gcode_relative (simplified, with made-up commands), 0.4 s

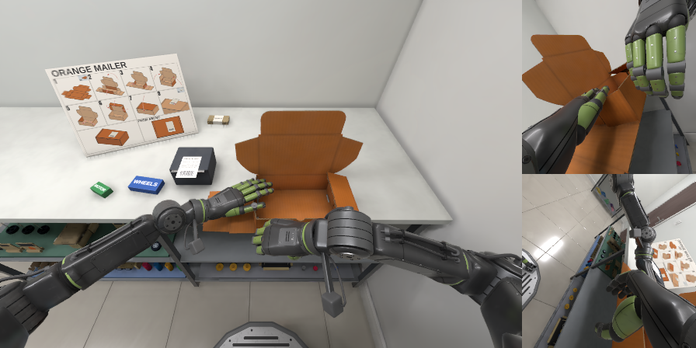R 311 -41 835, 25 -3 -97, 16 99 1, 59, tips 15 10 124, 21 83 126, 4 84 125, -13 85 122, -27 87 109. L 436 34 804, 19 -50 -84, -48 70 -52, 29, tips 55 -104 75, 27 -143 97, 5 -153 102, -18 -145 96, -40 -123 85. Base. Head 0 47. Camera 100 0 1337, 68 0 -73, 0 -100 0

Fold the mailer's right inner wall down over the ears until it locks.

T1 G91 G1 X-0.6 Y-4.3 Z26.9 A0.2 B3.9 C0.0 S59.7
T2 G91 G1 X0.0 Y0.0 Z0.0 A0.0 B0.0 C0.0 S32.8
